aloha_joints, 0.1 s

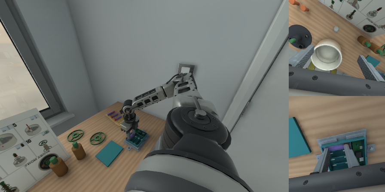R joints 93 88 -122 111 -101 64 34, 317 -427 839, 0 0 -100, -15 -99 0, 36. L joints 106 10 -98 72 -74 90 -111, 493 15 1061, 0 0 -100, 15 -99 0, 110. Torso joints 432. Base. Camera 76 -82 1333, 36 -80 -47, -91 -40 0
[1.844, 0.181, -1.707, 1.257, -1.287, 1.573, -1.932, 1.00, 1.631, 1.542, -2.122, 1.943, -1.766, 1.113, 0.598, 0.33, 0.432, 0.000, 0.000, 0.000]

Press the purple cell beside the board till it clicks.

[1.846, 0.184, -1.706, 1.260, -1.286, 1.574, -1.931, 1.00, 1.651, 1.571, -2.091, 1.963, -1.756, 1.154, 0.582, 0.33, 0.432, 0.000, 0.000, 0.000]
